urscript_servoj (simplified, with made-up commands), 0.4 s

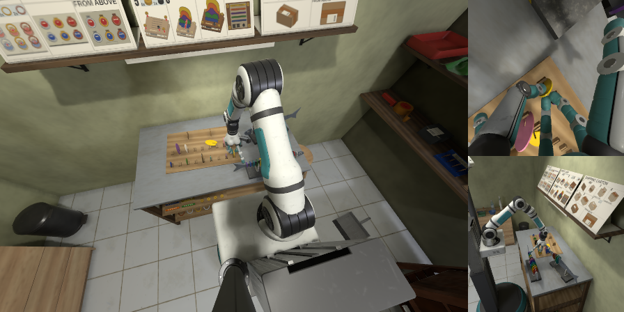R joints -5 46 105 2 40 -84, 524 44 70, -19 1 -98, 5 100 0, 11, tips 0 -13 147, 112 -36 129, 8 11 147, -8 11 147, -113 -37 129. Torso joints 766. Base. Head -14 59. Camera 9 171 897, 50 -12 -86, -24 -97 0
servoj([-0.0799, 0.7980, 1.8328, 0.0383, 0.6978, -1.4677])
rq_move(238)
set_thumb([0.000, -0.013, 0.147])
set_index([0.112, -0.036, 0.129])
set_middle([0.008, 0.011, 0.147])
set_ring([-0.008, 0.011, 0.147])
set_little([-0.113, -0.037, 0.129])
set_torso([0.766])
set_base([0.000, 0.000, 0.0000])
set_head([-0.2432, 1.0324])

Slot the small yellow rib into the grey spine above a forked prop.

servoj([-0.0806, 0.8001, 1.8334, 0.0386, 0.6953, -1.4674])
rq_move(255)
set_thumb([0.000, -0.007, 0.146])
set_index([0.112, -0.037, 0.129])
set_middle([0.002, 0.003, 0.148])
set_ring([-0.002, 0.002, 0.149])
